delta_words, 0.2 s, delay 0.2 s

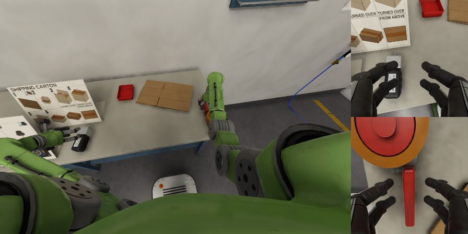R 230 709 532, 0 100 1, -98 0 -19, 55, tips 18 -35 147, 18 36 147, -18 35 146, -18 -35 146. L -547 572 255, 0 79 62, 100 0 -1, 41, tips 18 28 147, 18 -28 147, -18 -28 147, -18 28 147. Base. Head -9 58. Camera 757, 0 85 52, 100 0 0

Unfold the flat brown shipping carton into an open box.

R left 7 up 57 away 3 tipaway 1 cw 7 close 9t500505500i500495500m500495500r500505500 L right 0 tipaway 0 close 1t500500499i500500500m500500500r500500500 B500500500
